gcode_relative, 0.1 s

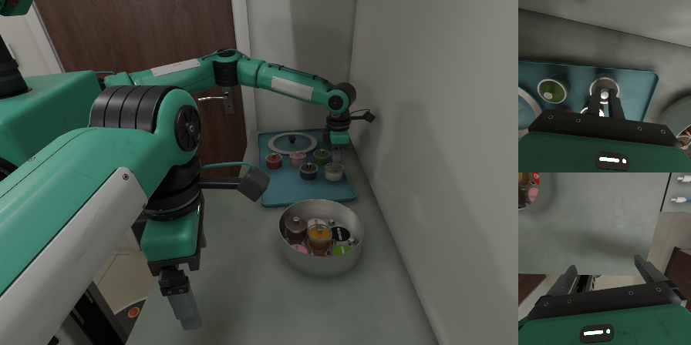R 376 -296 1077, 0 0 -100, 0 -100 0, 110. L 746 184 915, 0 1 -100, -19 -98 -1, 14. Base. Camera 455 -540 1376, 6 84 -54, 99 -12 -8

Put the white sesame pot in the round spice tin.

T2 G91 G1 X-7.1 Y-12.2 Z12.1 A0.0 B0.0 C0.0 S0.0
